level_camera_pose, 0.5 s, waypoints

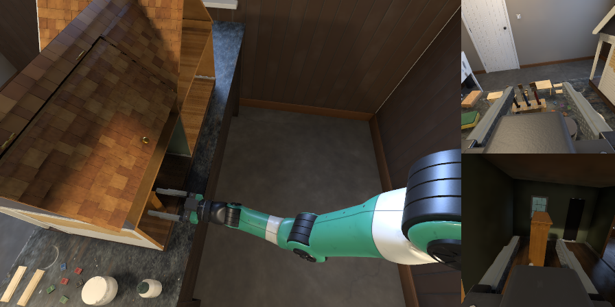R -228 668 245, -98 1 18, 18 0 98, 60. L -349 522 -187, -93 26 24, 25 0 97, 80. Base. Camera 832, 0 85 53, 100 0 0
R443667311402501518518500598060 L413630203407526524525500597080 B500500500

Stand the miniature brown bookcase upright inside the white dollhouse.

R463667308402501518518500598060
